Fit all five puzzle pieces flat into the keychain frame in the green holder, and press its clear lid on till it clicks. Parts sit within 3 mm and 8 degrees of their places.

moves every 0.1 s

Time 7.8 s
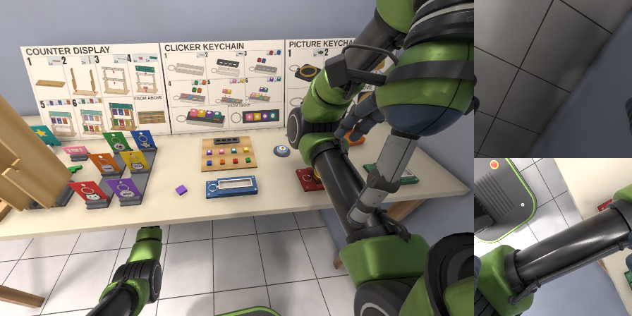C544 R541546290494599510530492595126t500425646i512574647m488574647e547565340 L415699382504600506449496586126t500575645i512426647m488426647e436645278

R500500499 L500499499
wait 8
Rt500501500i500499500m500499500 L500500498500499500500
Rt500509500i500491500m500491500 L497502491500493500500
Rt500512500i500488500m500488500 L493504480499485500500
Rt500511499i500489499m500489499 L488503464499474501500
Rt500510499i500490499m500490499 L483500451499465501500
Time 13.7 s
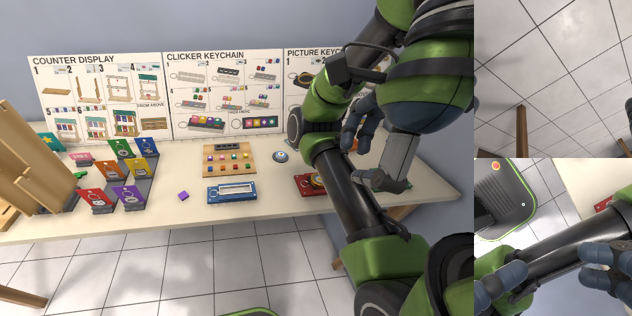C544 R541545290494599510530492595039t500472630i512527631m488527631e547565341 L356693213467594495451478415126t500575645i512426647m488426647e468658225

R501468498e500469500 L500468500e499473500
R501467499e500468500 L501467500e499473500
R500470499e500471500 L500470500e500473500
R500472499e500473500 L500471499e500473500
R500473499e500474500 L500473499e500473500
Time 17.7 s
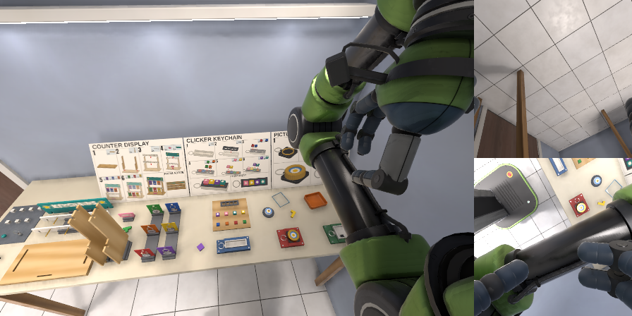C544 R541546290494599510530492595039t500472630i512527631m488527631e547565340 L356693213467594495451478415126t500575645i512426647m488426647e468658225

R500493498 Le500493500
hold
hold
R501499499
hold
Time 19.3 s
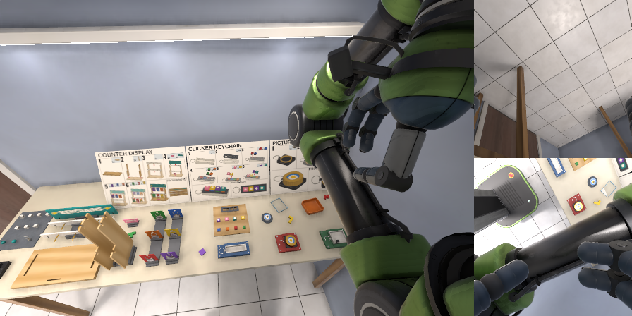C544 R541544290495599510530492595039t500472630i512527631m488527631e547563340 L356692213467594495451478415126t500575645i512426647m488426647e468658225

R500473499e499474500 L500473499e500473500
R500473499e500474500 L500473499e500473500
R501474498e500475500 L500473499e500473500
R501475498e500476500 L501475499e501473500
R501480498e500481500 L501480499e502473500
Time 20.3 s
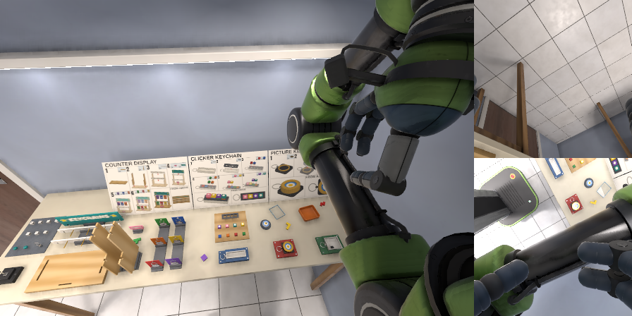C544 R541546290495599510530492595039t500472630i512527631m488527631e547565340 L356693213467594495451478415126t500575645i512426647m488426647e468658225

hold
R499499499495498499500t500504500i500497500m500497500
R498498500489497497500t500505500i500495500m500495500
R495498503479494494500t500505500i500495500m500495500
R493498505472491491500t500503498i500498499m500498499
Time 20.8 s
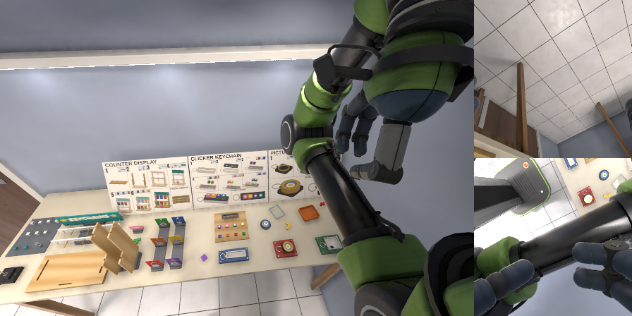C544 R540545291499600495525506597029t500477630i512523631m488523631e543569340 L356693213467594495451478415126t500575645i512426647m488426647e468658225

R490499508465488488500t500507496i500495498m500495498
R488500510461486485500t500501500i500499500m500499500
R487502512458485482500t500499502
R486504513458484480500
R485506514458483478500
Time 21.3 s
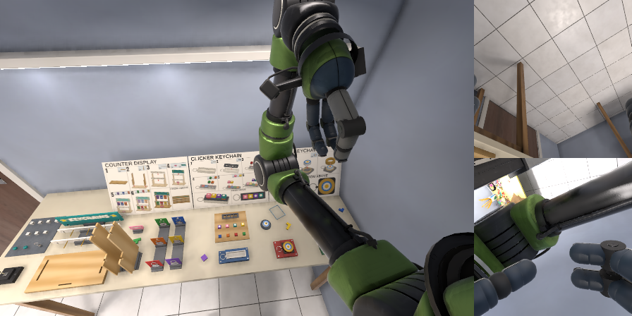C544 R536546294528578444514555582026t500478630i512521630m488521630e528594332 L357693213467594495451478415126t500575645i512426647m488426647e469658224

R485507515459482477500t500499500
R484508517460481477500
R484510518461481476500
R483512519461480476500
R483514520462480475500
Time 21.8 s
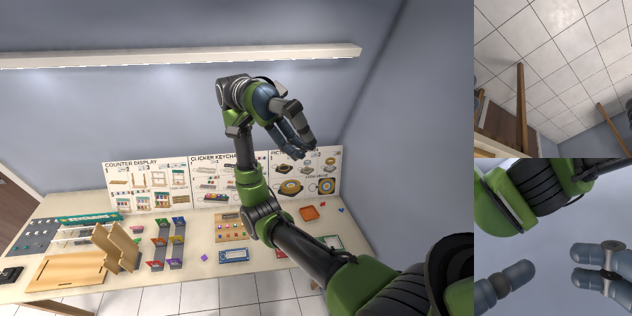C544 R530548302565521427522587544027t500477629i512521630m488521630e519623313 L357693213467594495451478415126t500575645i512426647m488426647e469658225

R482517521462480475500
R482519523463479475500
R481521524462479474500
R481523525463479474500
R480527526463479474500
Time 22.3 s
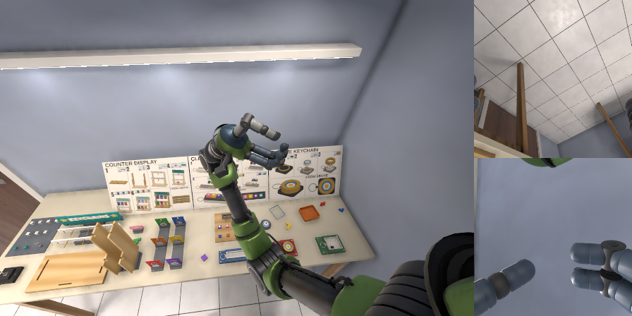C544 R522555313579458455549587505027t500477629i512521630m488521630e525646288 L357693213467594495451478415126t500575645i512426647m488426647e469658225

R480530526463479474500
R479534527463479474500
R479537527462479475500
R478541526462478475500
R478545525462478475500
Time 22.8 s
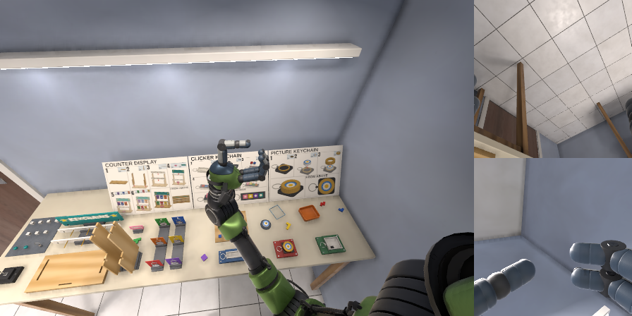C544 R511569327561422512579559484027t500477629i512521630m488521630e542659261 L356693213467594495451478415126t500575645i512426647m488426647e469658225

R478550523462479475500
R478554521461479476500
R478559518461479477500
R478563515460479477500
R478568510460479478500
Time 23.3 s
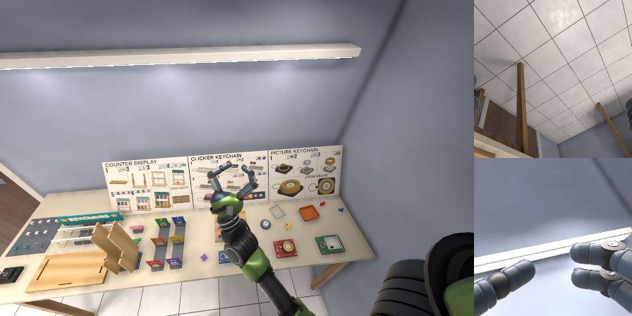C544 R500594337521431569598519490027t500477629i512521630m488521630e562660239 L356693213467594495451478415126t500575645i512426647m488426647e468658225

R479569505461480479500
R482564501465483483500
R485557497470486485500
R487552495473487487500
R486555491472486487500
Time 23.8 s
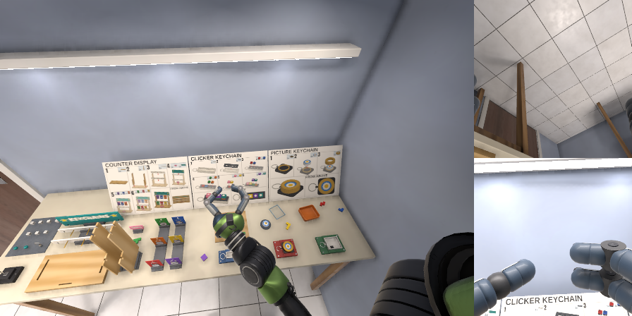C544 R492620337489470595599495510027t500477629i512521630m488521630e573656227 L356693214467594495451478415126t500575645i512426647m488426647e468658225

R484563488468485486500
R484570483465485486500
R484574479463485485500
R485574476463485485500
R486573474463485485500
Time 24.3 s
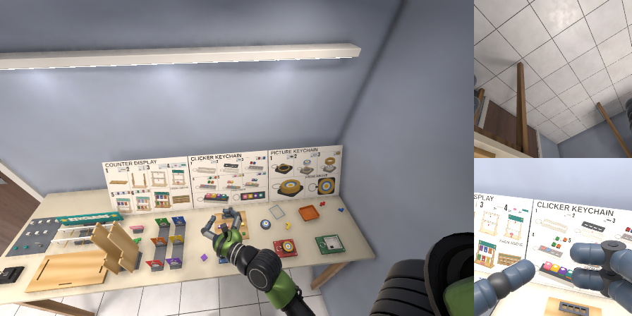C544 R485651330467523592592486536027t500477629i512521630m488521630e576655223 L356693214467594495451478415126t500575645i512426647m488426647e468658225

R486573473462486485500
R486572472461486485500
R486571473460486484500
R487566475460487484500
R488557481462488484500
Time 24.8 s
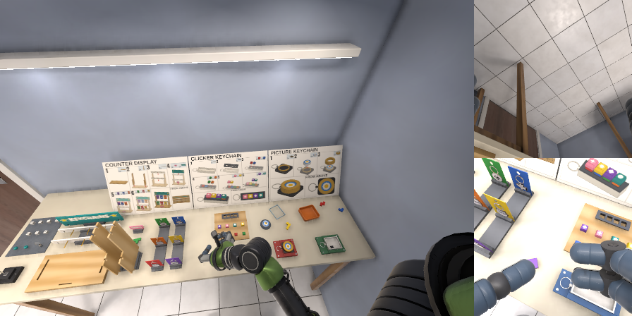C544 R479683318463574557580494560027t500477629i512521630m488521630e568658230 L356693214467594495451478415126t500575645i512426647m488426647e468658225

R490547487465489484500
R492533493471491486500
R494521497477493489500
R497511498486496493500
hold
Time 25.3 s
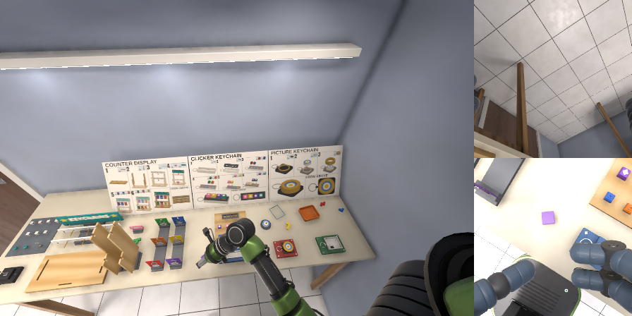C544 R476695314473593524573504568027t500477629i512521630m488521630e555661245 L357693213467594495451478415126t500575645i512426647m488426647e469658225

hold
R501500499499500500500
hold
hold
R497508502497500497500
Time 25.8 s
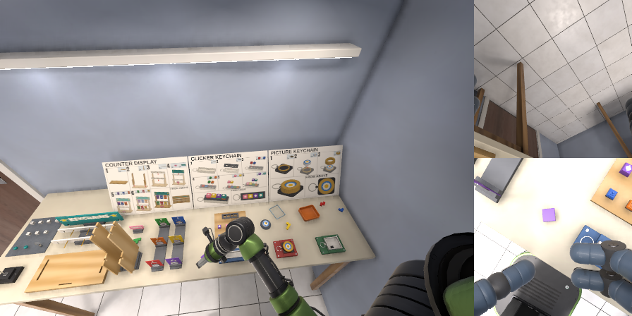C544 R476695314473594522573504569027t500477629i512521630m488521630e554661246 L356693213467594495451478415126t500575645i512426647m488426647e468658225

R493518504495500494500
R486530509495500493500
R480538513495500494500
R476542516495500494500
R475543517495500494500
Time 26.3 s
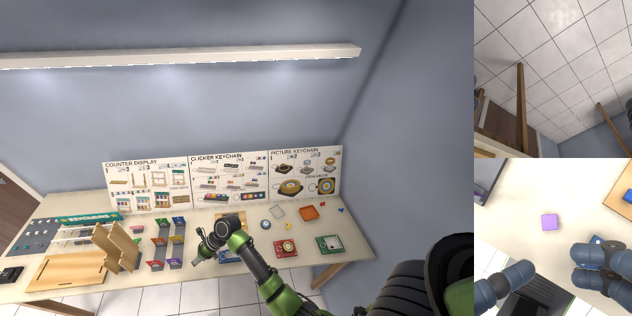C544 R469709319483597515573503568027t500477629i512521630m488521630e548660255 L356693213467594495451478415126t500575645i512426647m488426647e468658225

R479538514493500492500
R484532511490501489500
R490524507489501488500
R494519504490500489500
R498512501494500492500
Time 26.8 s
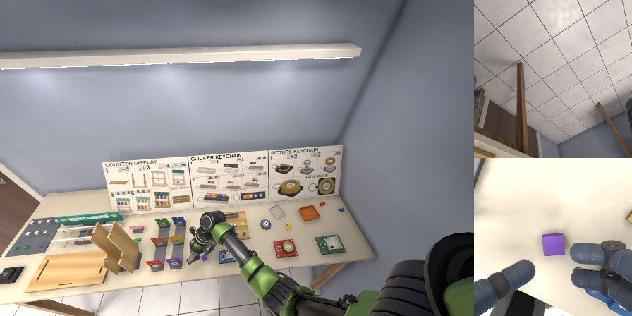C544 R464722323498600501574501568027t500477629i512521630m488521630e535656268 L357693213467594495451478415126t500575645i512426647m488426647e469658225

hold
hold
hold
hold
hold
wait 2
